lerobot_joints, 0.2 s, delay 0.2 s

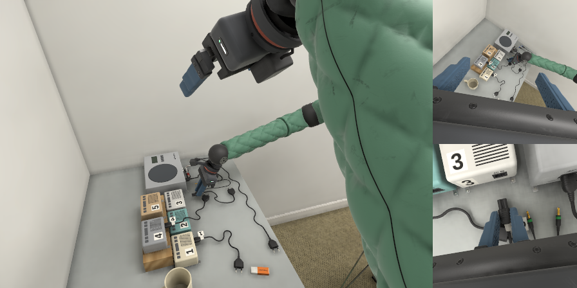R joints 19 49 -34 94 43 -58 15, 783 -433 42, 45 9 -89, 21 -98 1, 19. L joints 69 31 -35 117 -100 86 19, 723 27 724, 36 -69 -63, -84 -54 12, 110. Torso joints 890. Camera 757 390 840, -6 -83 -55, -100 8 -1
{"right_j1.pos": 19.1, "right_j2.pos": 49.0, "right_j3.pos": -34.3, "right_j4.pos": 94.4, "right_j5.pos": 43.3, "right_j6.pos": -58.4, "right_j7.pos": 15.3, "right_grip.pos": 17, "left_j1.pos": 69.1, "left_j2.pos": 31.1, "left_j3.pos": -35.5, "left_j4.pos": 116.8, "left_j5.pos": -99.9, "left_j6.pos": 85.7, "left_j7.pos": 18.7, "left_grip.pos": 100, "t1.pos": 890.0}

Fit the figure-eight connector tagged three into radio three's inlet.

{"right_j1.pos": 19.5, "right_j2.pos": 48.4, "right_j3.pos": -34.4, "right_j4.pos": 93.6, "right_j5.pos": 42.9, "right_j6.pos": -58.5, "right_j7.pos": 15.5, "right_grip.pos": 0, "left_j1.pos": 69.1, "left_j2.pos": 31.1, "left_j3.pos": -35.5, "left_j4.pos": 116.8, "left_j5.pos": -99.9, "left_j6.pos": 85.7, "left_j7.pos": 18.6, "left_grip.pos": 100, "t1.pos": 889.9}
